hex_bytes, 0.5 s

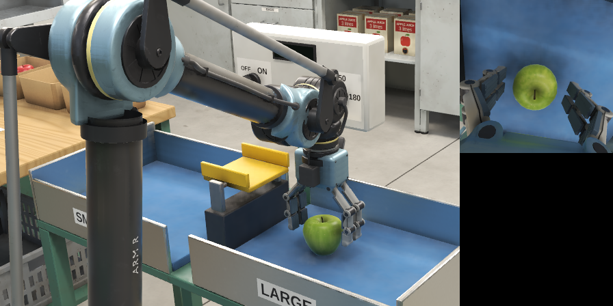R 124 650 1264, 0 100 0, 74 0 -67, 107. Camera 698, -3 36 93, 100 8 0

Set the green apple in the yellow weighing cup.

7FC7F68668008008006DC
